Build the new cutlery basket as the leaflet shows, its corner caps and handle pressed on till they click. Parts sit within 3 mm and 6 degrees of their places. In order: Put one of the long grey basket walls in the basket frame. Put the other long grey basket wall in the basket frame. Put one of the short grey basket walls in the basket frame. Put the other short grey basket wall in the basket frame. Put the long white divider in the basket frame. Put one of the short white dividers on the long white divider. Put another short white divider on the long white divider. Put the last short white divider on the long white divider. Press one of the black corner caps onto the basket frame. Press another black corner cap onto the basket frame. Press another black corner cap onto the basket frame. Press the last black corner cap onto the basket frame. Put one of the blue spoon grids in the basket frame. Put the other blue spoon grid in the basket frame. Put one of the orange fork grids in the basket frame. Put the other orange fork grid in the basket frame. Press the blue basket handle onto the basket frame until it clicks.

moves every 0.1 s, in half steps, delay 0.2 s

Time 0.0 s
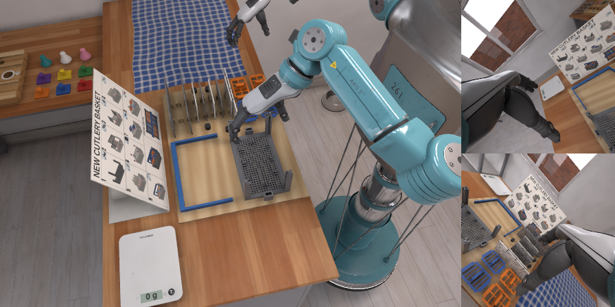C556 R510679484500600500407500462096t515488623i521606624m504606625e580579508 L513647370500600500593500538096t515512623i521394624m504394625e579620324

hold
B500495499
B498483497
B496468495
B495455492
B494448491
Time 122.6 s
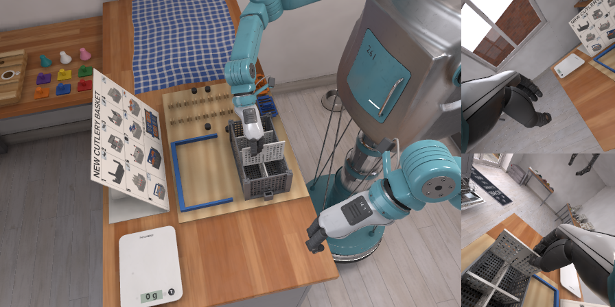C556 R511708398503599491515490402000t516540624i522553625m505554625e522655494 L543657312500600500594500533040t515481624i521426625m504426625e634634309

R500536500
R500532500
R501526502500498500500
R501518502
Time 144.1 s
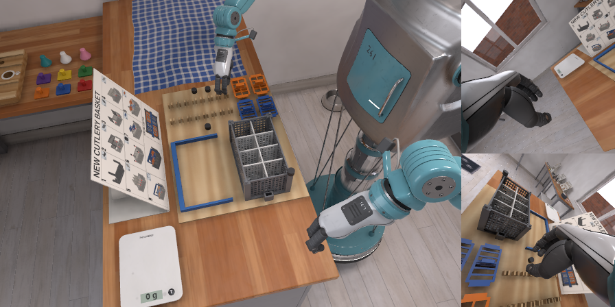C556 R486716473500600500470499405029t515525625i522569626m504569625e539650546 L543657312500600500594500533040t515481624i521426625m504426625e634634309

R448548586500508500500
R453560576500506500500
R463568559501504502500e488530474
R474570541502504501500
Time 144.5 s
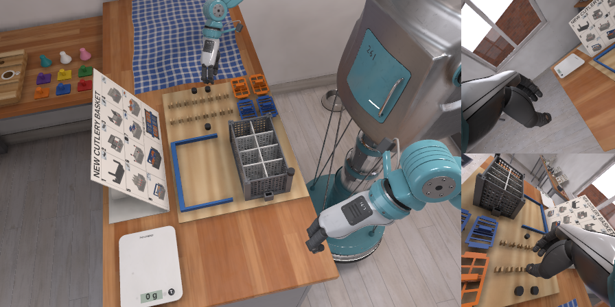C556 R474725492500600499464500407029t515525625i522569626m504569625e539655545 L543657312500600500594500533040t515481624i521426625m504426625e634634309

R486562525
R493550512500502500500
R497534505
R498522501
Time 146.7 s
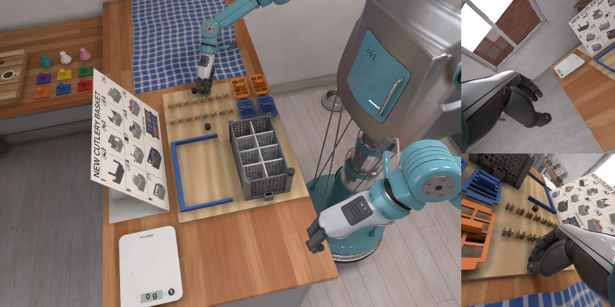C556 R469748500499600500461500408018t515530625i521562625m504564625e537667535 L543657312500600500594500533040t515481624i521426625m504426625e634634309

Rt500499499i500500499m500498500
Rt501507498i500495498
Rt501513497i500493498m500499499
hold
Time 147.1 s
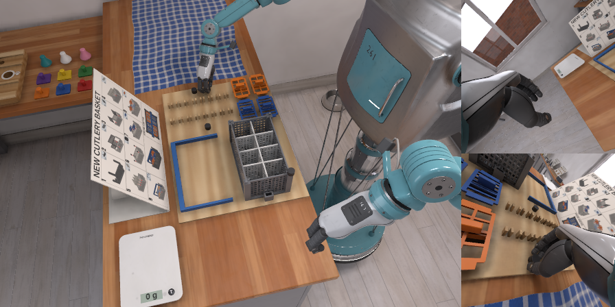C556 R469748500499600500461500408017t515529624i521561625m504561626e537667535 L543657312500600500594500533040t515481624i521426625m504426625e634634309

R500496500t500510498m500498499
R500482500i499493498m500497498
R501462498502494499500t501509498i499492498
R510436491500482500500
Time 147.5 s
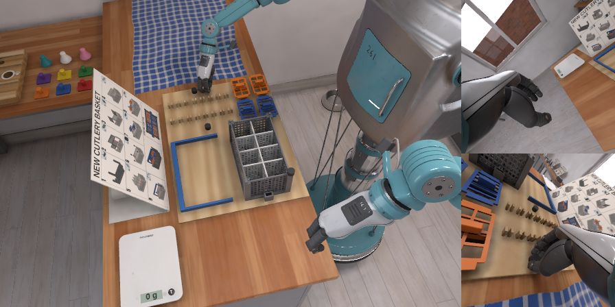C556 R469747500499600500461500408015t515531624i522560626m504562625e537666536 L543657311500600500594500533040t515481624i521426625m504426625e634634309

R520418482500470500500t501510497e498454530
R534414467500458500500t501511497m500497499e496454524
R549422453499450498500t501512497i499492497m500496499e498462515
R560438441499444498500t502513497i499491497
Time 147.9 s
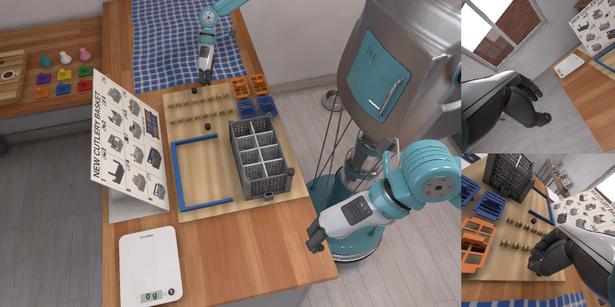C556 R473731496499600500480500402015t515531624i522560626m504562625e537657541 L543657312500600500594500533040t515481624i521426625m504426625e634635309

R565452436499440498500
R566464433500438500500
R566474433499438498500
R566482433499438498500
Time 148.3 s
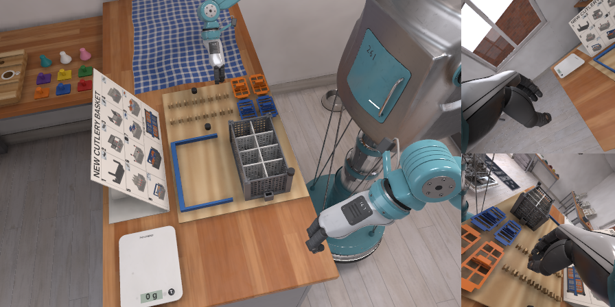C556 R486720483499600500522500403014t515532625i521560626m504562625e536654541 L543657312500600500594500533040t515481624i521426625m504426625e634634309

R566486433499438498500
R568490433500438500500e476500459
R571492430500438500500e474498453
R575494428499440498500
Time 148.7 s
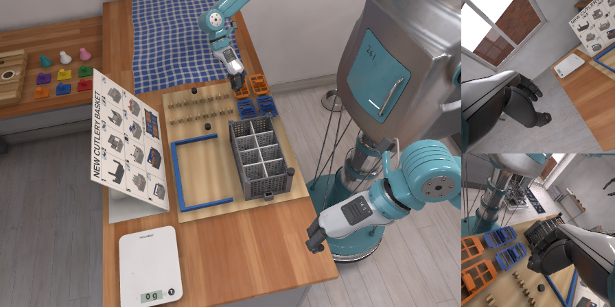C556 R500717469499600500563501422014t515532625i521560626m504562625e531654534 L543657312500600500594500533040t515481624i521426625m504426625e634634309

R575496426501444498500
R568500433502454499500
R559500439500464500500
R549500453499474498500
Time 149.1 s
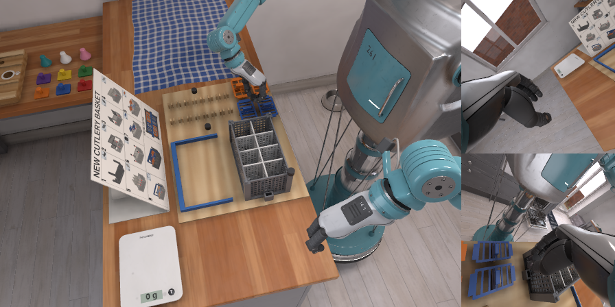C556 R516716454499600500589501454014t515532625i521560626m504562625e527656522 L543657311500600500594500533040t515481624i521426625m504426625e634634309

R538500464499482498500
R524502476500490500500e494498479
R515504485500494500500t500512496
R508506491
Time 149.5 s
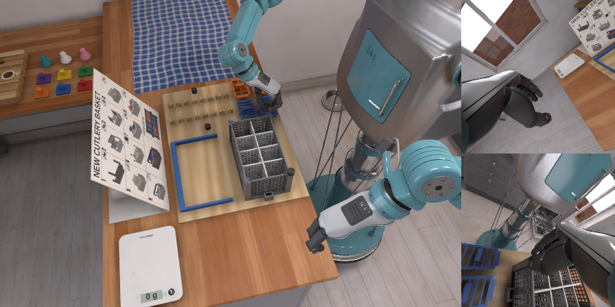C556 R524717446500600500594500467014t515532625i521560626m504562625e525657515 L543657312500600500594500533040t515481624i521426625m504426625e634634309

R505506496
hold
hold
hold
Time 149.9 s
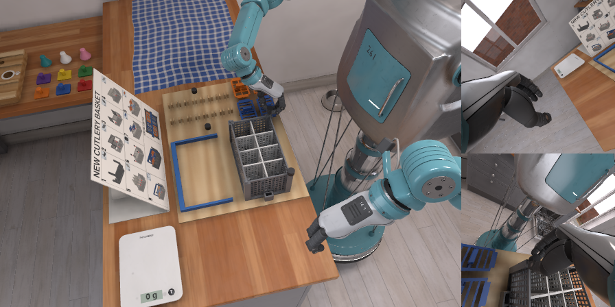C556 R525718445500600500595500468014t514532624i521560626m504562625e525657514 L543657312500600500594500533040t515481624i521426625m504426625e634634309

R500502500t502517495i499488496m501494498
R500508500t502519494i499487495m501494497
R502510499499498498500m501493497
R502510499i499487495
R500510500
R500512500
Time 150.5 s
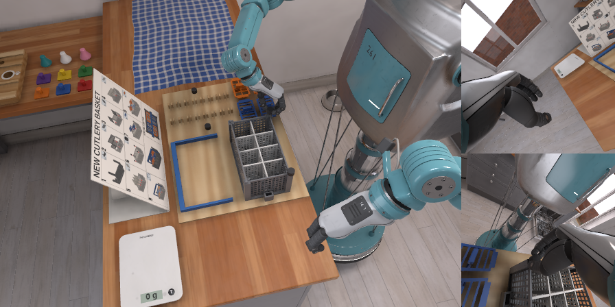C556 R526719445501600500595499469014t514532624i521559625m504561625e525658513 L543657312500600500594500533040t515481624i521426625m504426625e634634309

R500512500
R500512500
R502508499
R500500500
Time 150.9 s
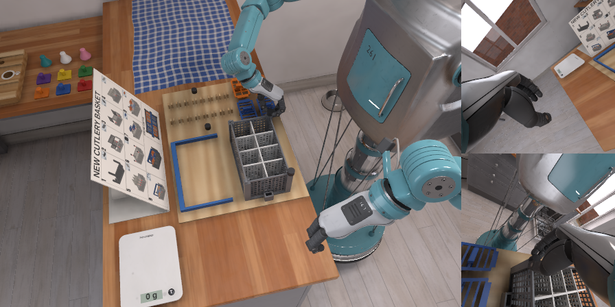C556 R526721445501600500595499469014t514532624i521559625m504561625e525659513 L543657312500600500594500533040t515481624i521426625m504426625e634634309

hold
hold
hold
hold
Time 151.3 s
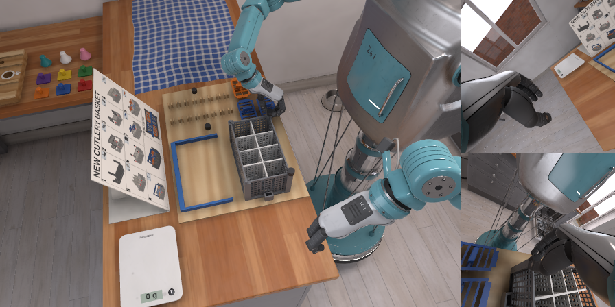C556 R526721445501600500595499469013t515532624i521558625m504561625e525659513 L543657312500600500594500533040t515481624i521426625m504426625e634634309

Rt503520494
hold
R502506499t503521493
R502512499
R502514499
R499516498
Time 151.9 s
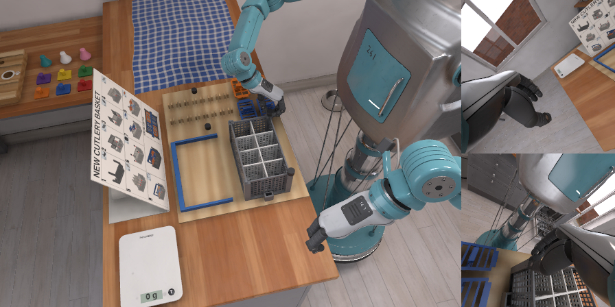C556 R526722445500600500595499469013t515532625i521558625m504561625e525659513 L543657312500600500594500533040t515481624i521426625m504426625e634634309

R501516498
R501516498
hold
R499510498
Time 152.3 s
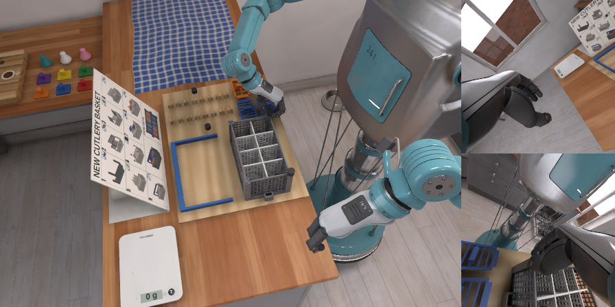C556 R526723445500600500595499469011t517532624i521557624m504560624e525660513 L543657312500600500594500533040t515481624i521426625m504426625e634634309

R499504498
R499498498
R499496498t499520493i499491497
hold
hold
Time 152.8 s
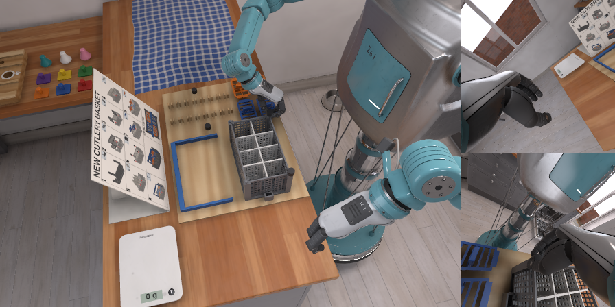C556 R526722445501600500595499469011t517533624i521557625m504561625e525660513 L543657312500600500594500533040t515481624i521426625m504426625e634634309

Rt500510497i499495498m500496499
Rt501500500i500499500m500499500
Rt500499500i500501500m500501500
Rt500499500i500501500m500502500
Rt500499499i500502499m500502499
Rt500498500i500502500m500503500
Rt499494500i500509500m500506500
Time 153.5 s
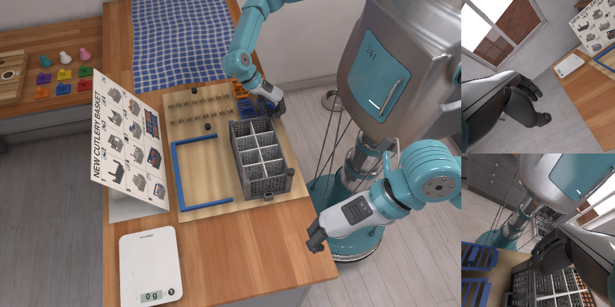C556 R526722445501600500595499469016t517530625i521560625m504563625e525660513 L543657312500600500594500533040t515481624i521426625m504426625e634634309

Ri500510500
Rm500503500
Ri500502500
R500490500t499500500
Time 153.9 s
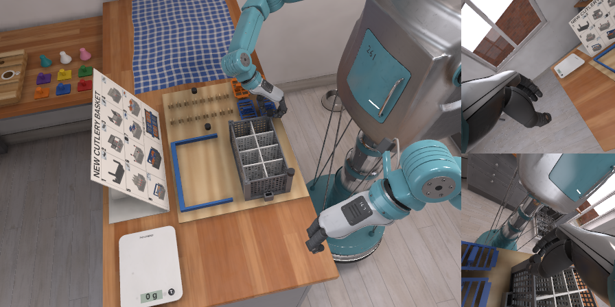C556 R526722445501600500595499469029t516525625i521569625m504569625e525660513 L543657311500600500594500533040t515481624i521426625m504426625e634634309

R500472500
R484460511500508500500
R459462533500520500500
R436472552500534500500
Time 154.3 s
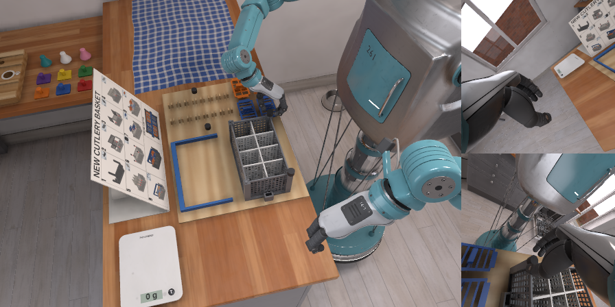C556 R525717445500600500594500467029t515524625i521569625m504569625e525658514 L543657311500600500594500533040t515481624i521426625m504426625e634634309

R420484563500548500500
R416494564500556500500e517482558
R420498561500560500500
R423498558500562500500
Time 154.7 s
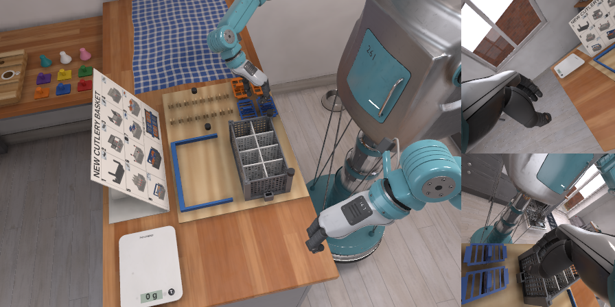C556 R509713458500600499579499439029t515524625i521569625m504569625e528654526 L543657312500600500594500533040t515481624i521426625m504426625e634634309

R429498556500562500500
R430500553501562502500
R433502550502562501500
R435502550500562500500
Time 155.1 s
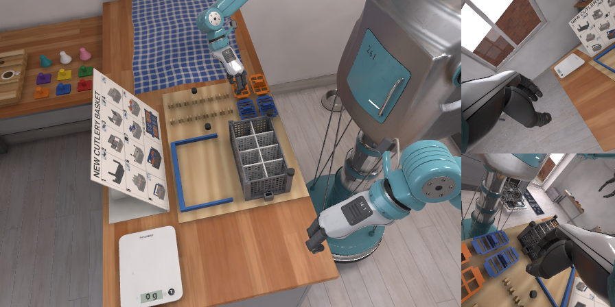C556 R493713469500600499544499410029t515524625i521569625m504569625e532653535 L543657312500600500594500533040t515481624i521426625m504426625e634634309

R435504550500562500500e517488529
R435510550501562502500
R433512550501562502500
R435520550500562500500
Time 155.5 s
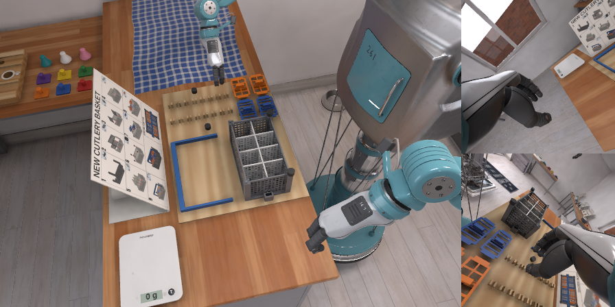C556 R479714480500600500499500400029t515524625i521569625m504569625e535651541 L543657312500600500594500533040t515481624i521426625m504426625e634634309

R435528550500562500500
R435540548501562502500
R437556547501562502500
R447568540501558502500
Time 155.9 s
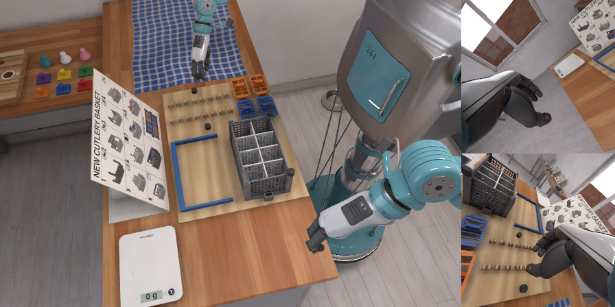C556 R465719491500600500455500411029t515524625i521569625m504569625e536653542 L543657312500600500594500533040t515481624i521426625m504426625e634634309

R461578530502548501500
R476574517502538501500e490524474
R488564508500526500500e493520475
R495548504501516502500
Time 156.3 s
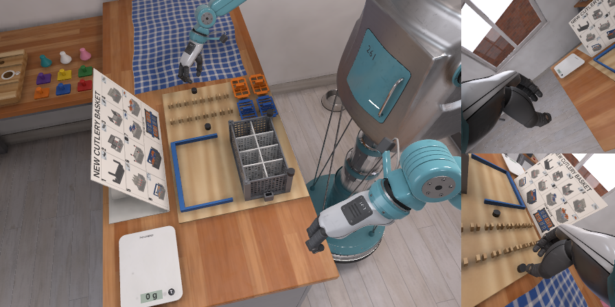C556 R457734498500600500426500433029t515525625i521569625m504569625e535658537 L543657312500600500594500533040t515481624i521426625m504426625e634634309

R498534501501508502500
R498520501
R499514498500502500500
hold
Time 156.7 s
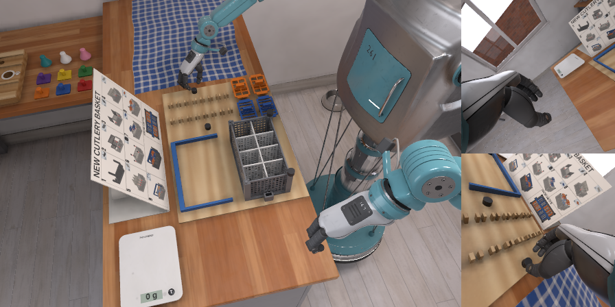C556 R456742498500600500421499439029t515525625i521569625m504569625e534661534 L543657312500600500594500533040t515481624i521426625m504426625e634634309

hold
hold
R500500500
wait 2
R501514502
R501524502
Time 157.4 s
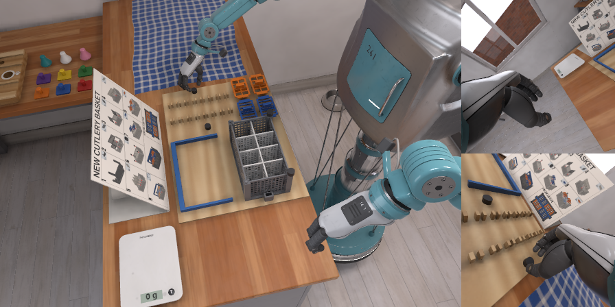C556 R456743498500600500420500439029t515525625i521569625m504569625e534662533 L543657312500600500594500533040t515481624i521426625m504426625e634634309

R501526502
R500520500
R500514500
R500510500
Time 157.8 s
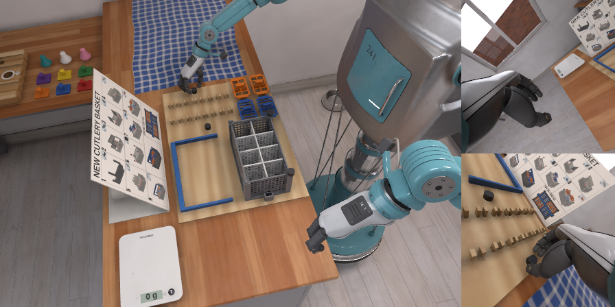C556 R456747498500600500420500439029t515525625i521569625m504569625e534665531 L543657312500600500594500533040t515481624i521426625m504426625e634634309

hold
hold
hold
Rt500506500i500497501m500496501
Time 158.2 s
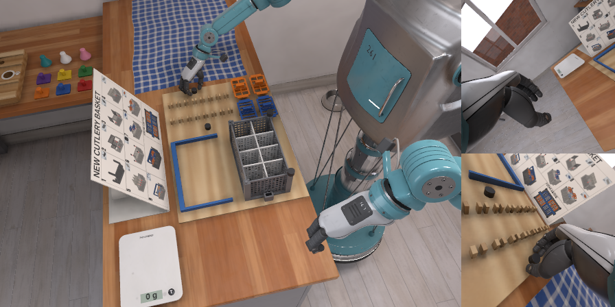C556 R456749498500600500421500439029t515525625i521569625m504569625e534666530 L543657312500600500594500533040t515481624i521426625m504426625e634634309

hold
Rt500506500i500496500m500495500
Rt500505500i500493500m500494500
Rt500505500m500494500
Rt500500499i500494500m500499500
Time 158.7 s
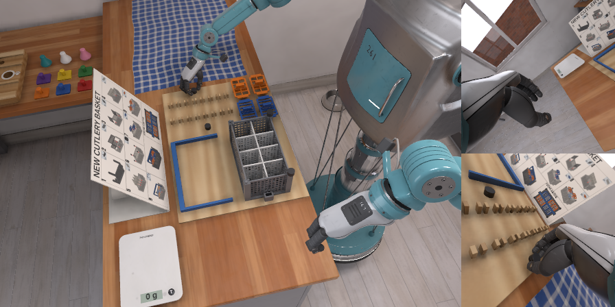C556 R456749498500600500421500439018t515531625i521564626m504563626e534666530 L543657312500600500594500533040t515481624i521426625m504426625e634634309

Rt500505498i499498498m500499498
Rt501510497i499496498m500497498
Rt501511497
hold
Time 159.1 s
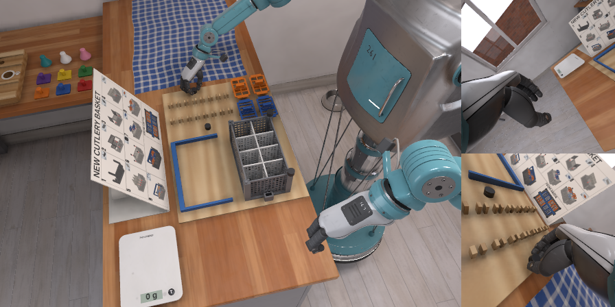C556 R456749498500600500421500439016t515531624i521562625m504562625e534666530 L543657312500600500594500533040t515481624i521426625m504426625e634634309

R500490500t500508498i500495499
R500472500
R502446493i500494498
R510424485502498499500
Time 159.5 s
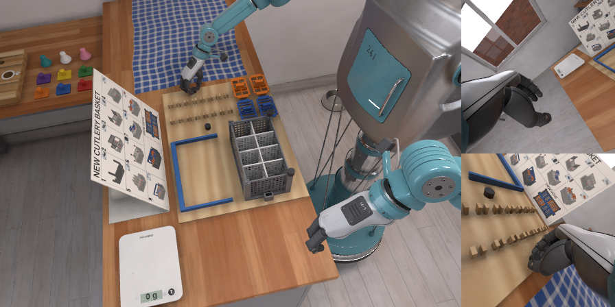C556 R455746498500600500420500439015t515532624i521562626m504562626e534664532 L543657311500600500594500533040t515481624i521426625m504426625e634634309

R520414469
R530416452499498498500t501510497
R539428435498496499500t501512497i499494498m500496498e503452524
R547442424
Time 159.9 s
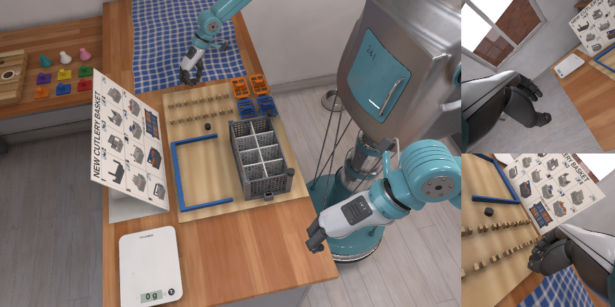C556 R459729492500600501421500438015t515532624i521562625m504562625e535653540 L543657312500600500594500533040t515481624i521426625m504426625e634634309

R551458417500498500500
R553468410499496498500i500493498
R554478407499496498500
R556484407499496498500
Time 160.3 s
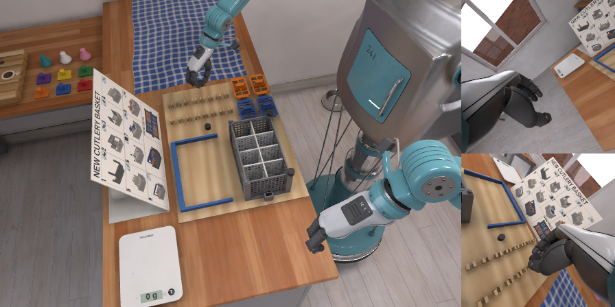C556 R470719475500600500423500436014t515533624i521562625m504562625e534648541 L543657312500600500594500533040t515481624i521426625m504426625e634634309

R556490407e480504468
R556494407500496500500e479506462
R554496412e480512458
R548498420e482514457
